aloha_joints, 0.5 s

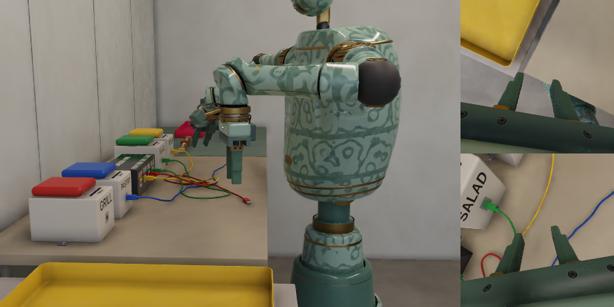R joints 77 90 -98 129 74 -98 -34, 340 -487 114, 21 -46 -86, -92 -40 -1, 42. L joints 77 76 -73 116 121 -110 75, 394 378 184, 1 0 -100, -1 -100 0, 42. Torso joints 383. Base. Camera 631 1486 443, -20 -96 -18, -98 20 0
[1.343, 1.328, -1.281, 2.024, 2.118, -1.928, 1.302, 0.38, 1.337, 1.564, -1.702, 2.257, 1.289, -1.710, -0.588, 0.39, 0.383, 0.000, 0.000, 0.000]

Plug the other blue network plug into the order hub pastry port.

[1.347, 1.328, -1.280, 2.025, 2.122, -1.933, 1.305, 0.38, 1.354, 1.758, -1.770, 2.171, 1.332, -1.656, -0.499, 0.39, 0.382, 0.000, 0.000, 0.000]
